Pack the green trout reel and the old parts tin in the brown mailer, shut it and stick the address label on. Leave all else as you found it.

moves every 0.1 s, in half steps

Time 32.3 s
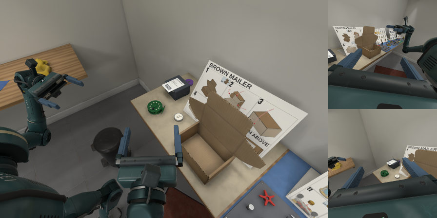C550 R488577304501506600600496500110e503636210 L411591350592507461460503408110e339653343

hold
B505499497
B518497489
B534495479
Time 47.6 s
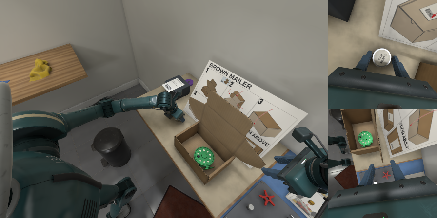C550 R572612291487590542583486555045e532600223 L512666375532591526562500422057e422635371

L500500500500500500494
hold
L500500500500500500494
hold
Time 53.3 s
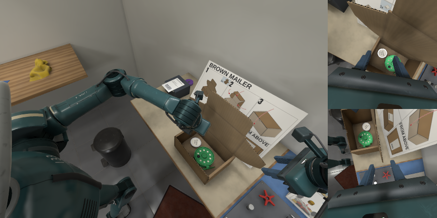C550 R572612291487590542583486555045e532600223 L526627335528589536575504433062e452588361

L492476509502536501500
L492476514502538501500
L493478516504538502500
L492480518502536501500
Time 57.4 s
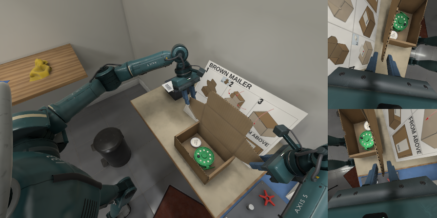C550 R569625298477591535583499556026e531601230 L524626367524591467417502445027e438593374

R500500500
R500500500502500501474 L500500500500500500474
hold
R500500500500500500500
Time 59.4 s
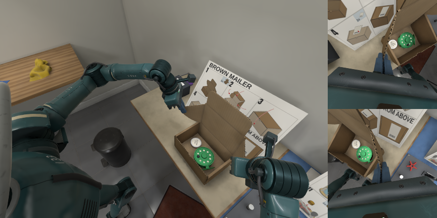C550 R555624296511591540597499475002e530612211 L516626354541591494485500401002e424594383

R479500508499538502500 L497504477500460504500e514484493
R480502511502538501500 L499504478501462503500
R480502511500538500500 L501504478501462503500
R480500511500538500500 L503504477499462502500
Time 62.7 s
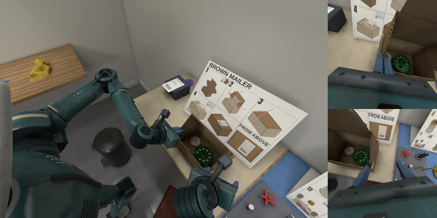C550 R540623287553574541580473446074e529607196 L513638337568559544554501416002e435598376

R525462489478470490500
R522462494478472490500
R522462501477472492500
R519464506477472492500
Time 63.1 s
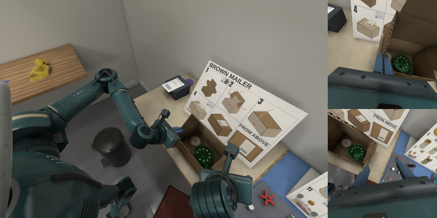C550 R544615286550577540586462467074e529601195 L513638337568559544554501416002e435598376

R519464511477470492500
R518464514477470492500
R515464520479472493500
R515464526477472492500
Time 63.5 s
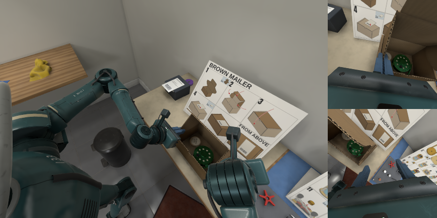C550 R548606289545581536588453497074e531595201 L513638337568559544554501416002e436598376

R514464528478472490500
R514464528478470490500
R513464530479470493500
R513464530479472493500
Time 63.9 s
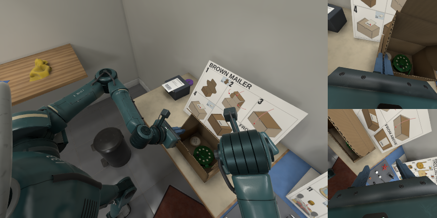C550 R551598296542585532583449524074e532589211 L513638337568559544554501416002e436598376

R516462529478472490500
R510466533480474491500
R497476542484478493500
R480490557489484495500
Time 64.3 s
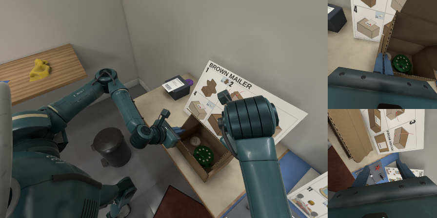C550 R552592304542586528573450546074e531582221 L513638337568559544554501416002e436598376

R460504572495492498500
R448516569
R445522550
R448528523e496498514
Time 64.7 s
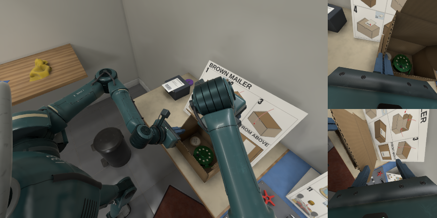C550 R541596316542587527572450548074e529580234 L513638337568559544554501416002e436598376

R453536503e500490489
R462546492498500504500
R470558489496500509500
R482564492491500516500
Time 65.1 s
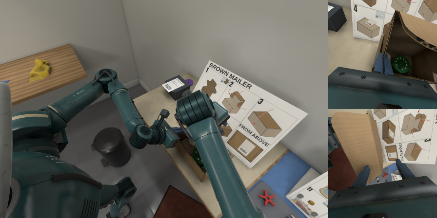C550 R534604315540588526573452549074e530581232 L513638337568558544554499416002e435598376

R495566498486500522500
R503564503484500526500
R508554508484500528500
R510548511484500528500
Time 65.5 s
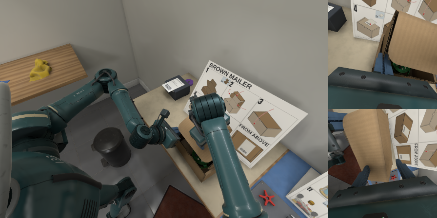C550 R534617316522597514580474553074e529586236 L513638337568559544554500416002e435598376

R514544513484500526500
R511536509488500519500
R507520505494500508500
hold
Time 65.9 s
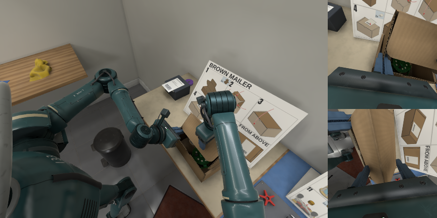C550 R536622318511599507583487555075e528588242 L513638337568559544554500416002e435598376

hold
R499504497502500501472
R495504496
hold
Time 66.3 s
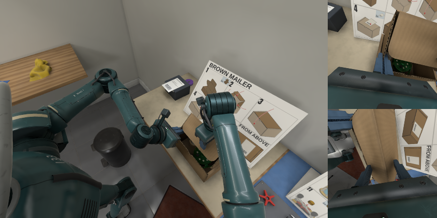C550 R535623317511599507583487555059e528589241 L513638338567559544555501416002e435598376

R500500500501500498500
R498502499
hold
hold
R496502498499500502503 L501500503500500500514
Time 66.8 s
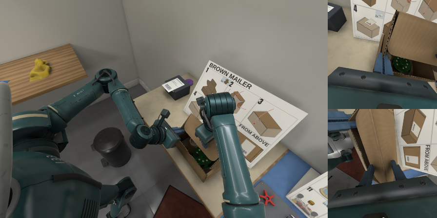C550 R536622317512599507583486554048e528589241 L513638337568559544554500416002e435598376

hold
hold
L500500500
L486500492496500505500
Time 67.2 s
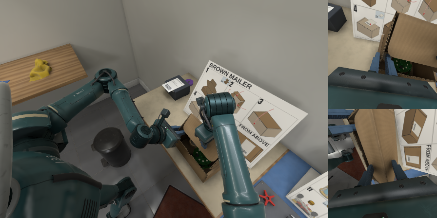C550 R535622317511599507583487554052e528589241 L513638337568559544554500416016e435598376

L464498478489500515500
R496508498503498493500 L449500478493504521500
R488518493513498480500 L443506495504512521500e480480515
R481526488519500471500 L446514514512518518500
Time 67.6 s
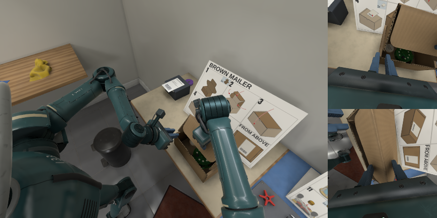C550 R535623317515598509582482554052e529590238 L505638334562568540552503415016e433595378

R480530487523500468497 L448518525517522516500
R483532488520500469509 L449520532520524515500
R485534489520498469500 L455518537520526513500
R489532491520498469500 L466514544520526513500
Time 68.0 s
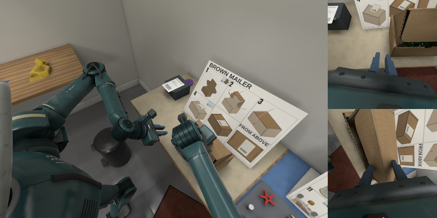C550 R531629314538589525574455549052e531594229 L493642340560570538535520409016e421594384

R490534493520500469500 L474512550520524513500
R490520493 L482510556520524513500e436486516
R492498494496500505500 L492508564522526514500e438482512
R487478490487500520500 L498504569522524514500
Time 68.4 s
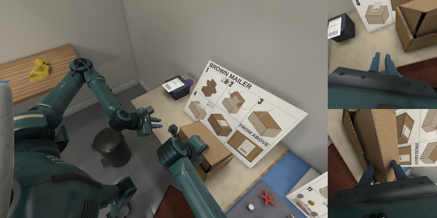C550 R528634312550580533567440544052e532597226 L488644353561570538512539409016e406591388

R475474482485498524500 L499504572520524515500
R471494481487498520500 L501506572520526515500
R476522485490500513500 L501502572520526513500
R481544488494500508500 L502504571520526513500
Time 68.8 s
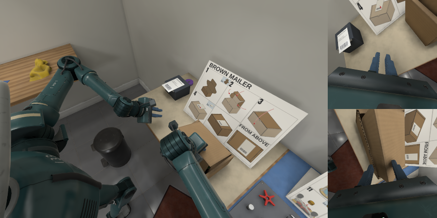C550 R524632309539588526574453549051e532595227 L488645367560571537493551414016e394589389

R486548492 L502504571520526513500
R492540494 L501504572522526514500
R495532498 L501504572522524514500e472490499
R499528497 L501504572520524513500e479488497
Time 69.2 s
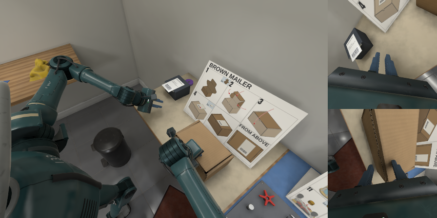C550 R521641308537590525575456550051e532600226 L489646383560571537471562427016e387588389

R501524498 L502504571520526513500
R500516500 L501504572520526513500
L501504572522524514500
L502504571522524514500
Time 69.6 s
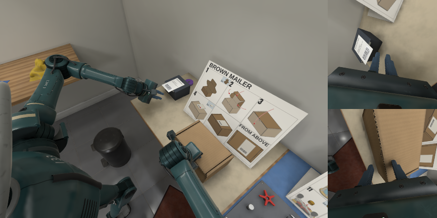C550 R521645308537590524575456550051e532601226 L489647401560571536450569447016e384587389

L502504571520526513500
L502502555515520511500
L501500527508510506500
hold
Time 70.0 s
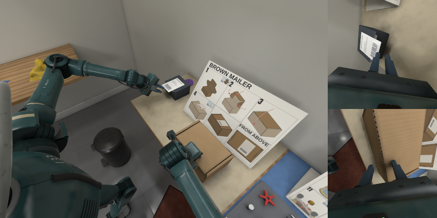C550 R521645308537590524575456550051e532601226 L489648412559572536439569462016e385586389

hold
L511508514507502490514
L526514526510504482500e510512502
L532512527508502486500e525506502
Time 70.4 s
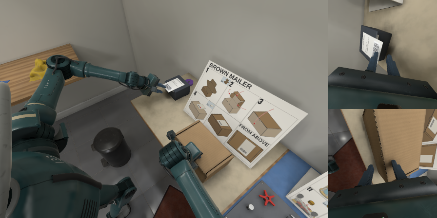C550 R521645308537590524575456550051e532601226 L491649414563568537441573465025e386588389

L534502522e528498501
L528494516
L521486511
L513480506
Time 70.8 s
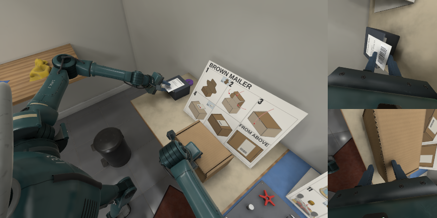C550 R521645308537590524575456550051e532602226 L498649418566564539444576468031e391587389

L505476502
L505484502
hold
hold
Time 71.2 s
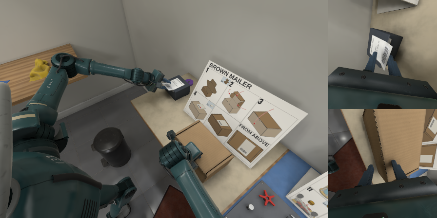C550 R521645308537590524575456550051e532602226 L498645419566564539444576468031e391586389

L502500501500502500470
hold
hold
hold
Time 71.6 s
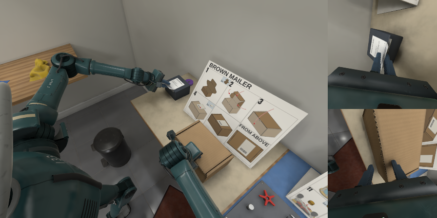C550 R521645308537590524575456550051e532602226 L499645419566564538444576468006e391586389

hold
hold
R500500500 L504498502
R500490500 L505480504
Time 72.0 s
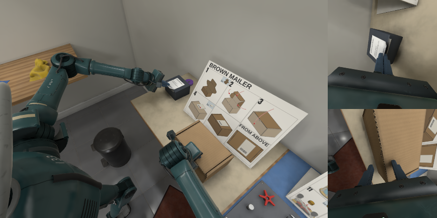C550 R521645308537590524575456550051e532602226 L498645419566565538444576468000e391585389

R501480498500502500500 L507462503
R503474493505506504500 L507452503
R506474485509512508500 L507448503
R509476480513516510500 L504434502
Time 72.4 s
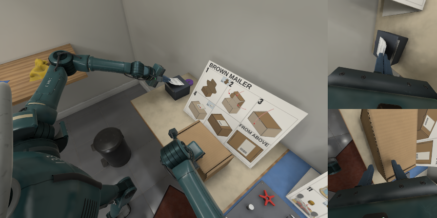C550 R522640306535590526578457545051e532600223 L500636420566564538444577468000e391582389

R510476478514518513500 L501422498e492470494
R511478479514518513500 L504432480e496470494
R513480480514518513500 L513450460e502474495
R516482479514518513500 L521474433501498498500e515482496
